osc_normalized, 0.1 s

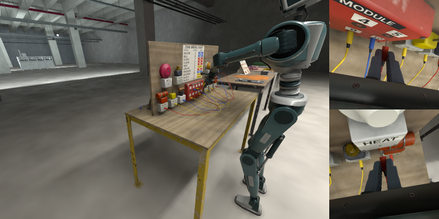R 587 -409 231, 50 -17 -85, 0 -98 20, 11. L 586 -104 124, 49 -37 -79, 0 -90 43, 11. Base. Camera -8 1164 420, 62 -69 -37, -75 -66 -2

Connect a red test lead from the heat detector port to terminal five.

[0.028, 0.001, -0.004, 0.000, 0.000, 0.000, 1.00, 0.026, 0.002, -0.003, 0.009, 0.018, -0.001, 1.00, 0.000, 0.000, 0.000]
